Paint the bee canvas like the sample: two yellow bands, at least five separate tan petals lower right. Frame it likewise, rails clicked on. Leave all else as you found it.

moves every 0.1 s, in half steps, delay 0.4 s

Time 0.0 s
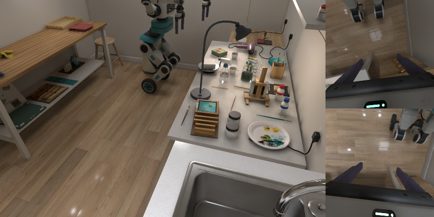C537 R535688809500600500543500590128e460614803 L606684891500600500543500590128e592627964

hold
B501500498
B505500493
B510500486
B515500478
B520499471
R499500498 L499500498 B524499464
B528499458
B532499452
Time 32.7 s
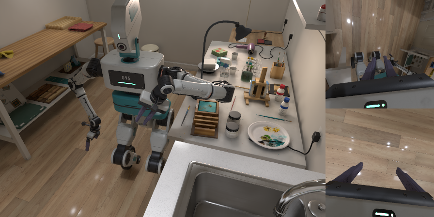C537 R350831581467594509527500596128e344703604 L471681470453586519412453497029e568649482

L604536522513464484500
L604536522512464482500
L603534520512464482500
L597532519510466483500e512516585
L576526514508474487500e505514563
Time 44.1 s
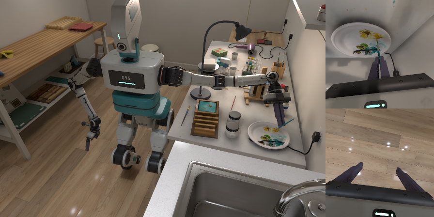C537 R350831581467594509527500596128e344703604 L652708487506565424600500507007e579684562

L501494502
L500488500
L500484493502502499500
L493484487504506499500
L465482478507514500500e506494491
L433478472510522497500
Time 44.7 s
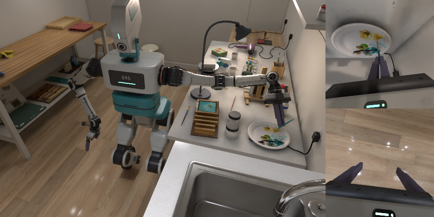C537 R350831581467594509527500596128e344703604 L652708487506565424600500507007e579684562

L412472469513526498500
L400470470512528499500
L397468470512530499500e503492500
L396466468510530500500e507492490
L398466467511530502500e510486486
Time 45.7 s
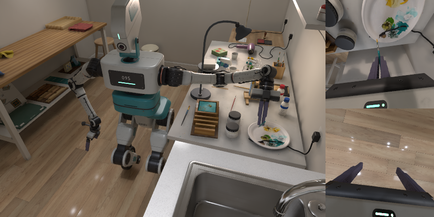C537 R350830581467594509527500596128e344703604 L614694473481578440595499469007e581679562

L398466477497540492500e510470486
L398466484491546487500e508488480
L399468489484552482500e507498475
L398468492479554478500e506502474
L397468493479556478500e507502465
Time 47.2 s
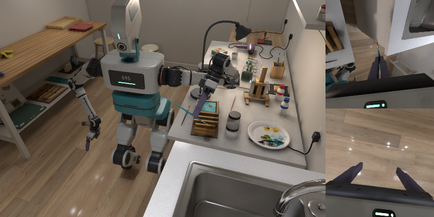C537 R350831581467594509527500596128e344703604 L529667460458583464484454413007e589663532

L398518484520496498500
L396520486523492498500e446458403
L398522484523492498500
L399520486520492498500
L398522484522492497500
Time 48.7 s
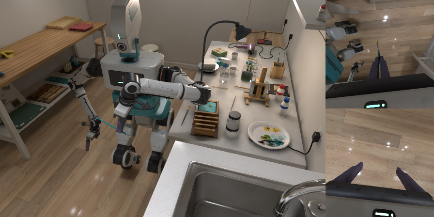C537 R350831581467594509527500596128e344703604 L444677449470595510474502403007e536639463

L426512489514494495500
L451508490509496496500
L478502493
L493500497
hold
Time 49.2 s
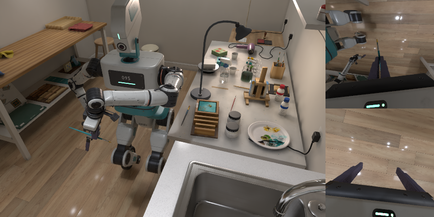C537 R350831581467594509527500596128e344703604 L417683446476594525482522404007e501639460

hold
hold
B498500500
B493500501
B487500503
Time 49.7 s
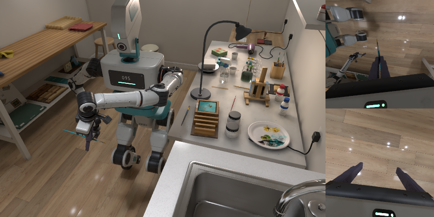C537 R350831581467594509527500596128e344703604 L413683445477593527484524404007e491639462

B482500504
B477500505
B472500505
B467500506
L500500500 B462500507
B458499508
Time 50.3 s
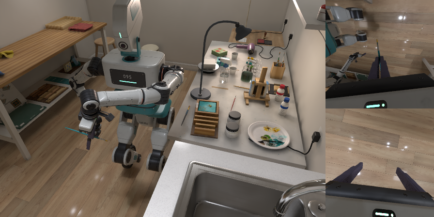C537 R351831585467594509526500596128e345703608 L415683449477593527485524404007e494639467

B454499509
B450500510
B446500511
B442499511
B439499512
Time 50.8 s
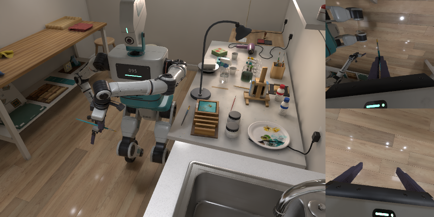C537 R356830601467594508524500597128e349703623 L423683466476593527487524404007e501639486

B437499512
B435499513
B432499513
B430499514
B429499514
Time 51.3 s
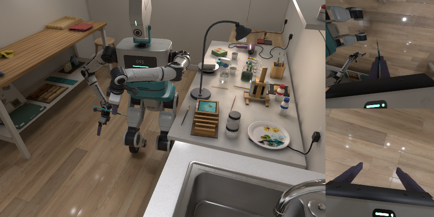C537 R363831629466594506519500598128e356703654 L436683498475593526492524403007e514639525

B428499514
B427500514
B426499514
B426499514
B427499515
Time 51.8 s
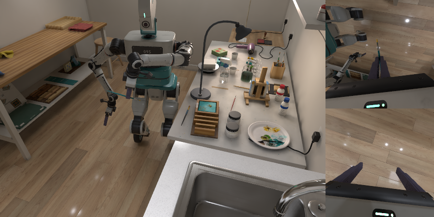C537 R369831658466594505515500599128e360703679 L448683530473593524496524403007e524639557

B428499515
B429499514
B431499513
B433499513
B435499513
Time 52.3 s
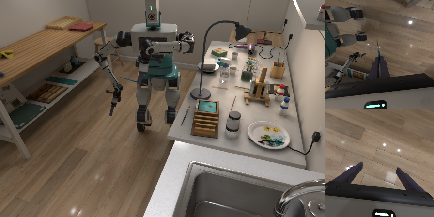C537 R374831692466594503509500600128e364703713 L460683569472593523502524403007e534639600

B437500512
B440500511
B444499511
B447499511
B451500510
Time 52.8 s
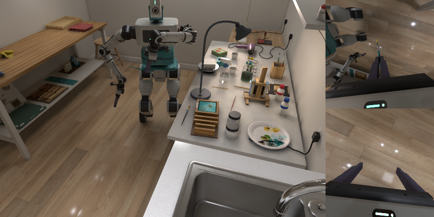C537 R377831727466594501504500600128e366703750 L470683609471593521507524403007e543639648

B455500509
B459500508
B464500507
B469500506
B473500505
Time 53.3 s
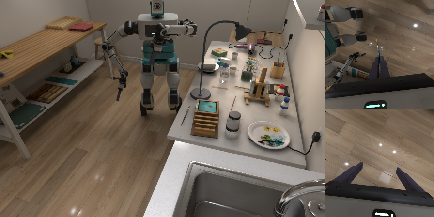C537 R378831750466594500500500600128e366703770 L475683636470593520511524404007e547639674

B478500504
B483500503
B489500502
B494500501
hold
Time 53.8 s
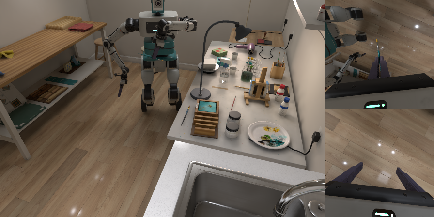C537 R378831768466594499497500600128e366703788 L479683656470593519513524404007e549639697

hold
hold
hold
L515500507498498501500
L535502514498496501500
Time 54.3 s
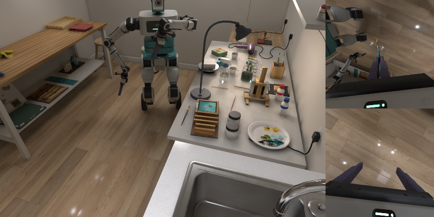C537 R378831772466594499497500600128e366703791 L479683660470593519514524404007e549639701

L563502524497494502500
L582502532494492502500
L592502540494492502500
L595502540494492502500
L595502540495490503500
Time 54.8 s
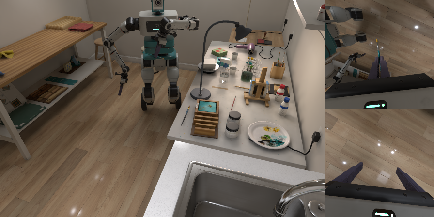C537 R378831771466594499497500600128e366703791 L483683662469593517515523404007e555639701

L595500540495490503500
L597500539494492502500
L596500538496492501500
L596500538497492502500
L594498539495492503500
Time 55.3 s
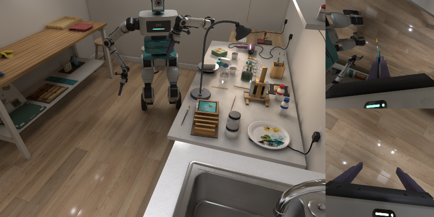C537 R378831772466594499497500600128e366703791 L510684673465593507524516404007e592643715

L595498540494490502500
L597498539494490502500
L596498538495492503500
L596498538495492503500
L594496539495492503500
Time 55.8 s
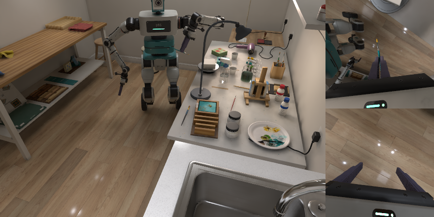C537 R378831772466594499497500600128e366703791 L536684683462592498532511406007e613648738

L596496538495490503500
L596496538494490502500
L594496539492492503500
L594496539493492505500
L596494538495490503500
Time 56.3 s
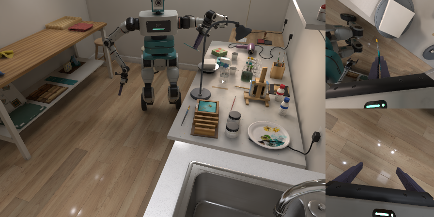C537 R378831772466594499497500600128e366703791 L560683693459591490539507408007e622652759

L596494538495490503500e496516560
L594494536495492503500e492518550
L596494538495492503500e490516541
L594494536495490503500
L589502535495492503500
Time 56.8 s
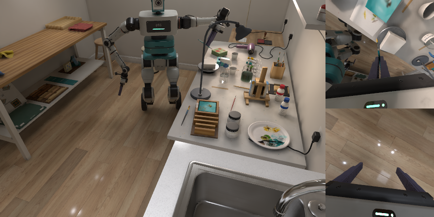C537 R378831772466594499497500600128e366703791 L586682703457588480547503412007e624657783

L579516532495492503500
L561544523
L540566515e491512526
L524562510
L513544505
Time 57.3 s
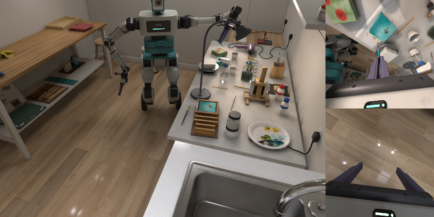C537 R378831772466594499497500600128e366703791 L612681713454584472554501416007e622660795

L504524502
hold
hold
L500500500
hold
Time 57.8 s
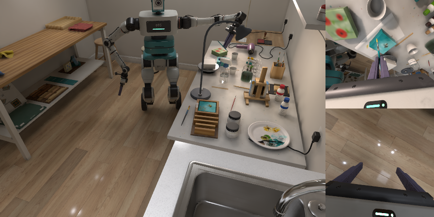C537 R378830772466594499497500600128e366703791 L623694718454584470556500417007e620662801

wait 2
L495500486496500505500
L488502469491500511500
L480504448487500519500
L475504434483498524500
L476508436483498524500
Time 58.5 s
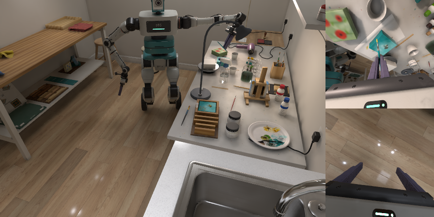C537 R378831772466594499497500600128e366703791 L623695718455584470556500417007e620662801

L481512450487498519500
L489518471491500511500
L495520489e501508494
L499516498
L500508500
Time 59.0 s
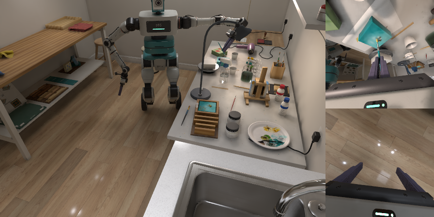C537 R378831772466594499497500600128e366703791 L617696704441570460556501417007e621662796

L500504500
hold
hold
L497498502
L495496503
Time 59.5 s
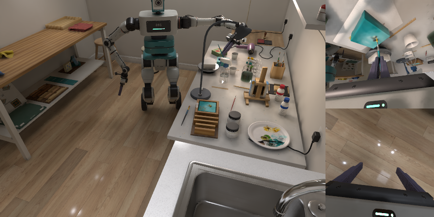C537 R378831772466594499497500600128e366703791 L616700700437565457556500417007e622663794

L497500502
L498504501
L500498500
L502488499
L510488497
L520492498
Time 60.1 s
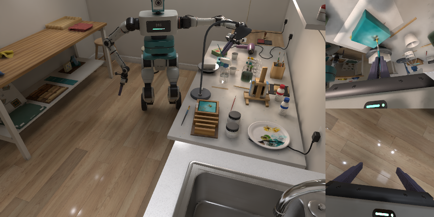C537 R378831772466594499497500600128e366703791 L615700700437565458556500417007e622663795

L528496497
L526498499
L516498498
hold
hold
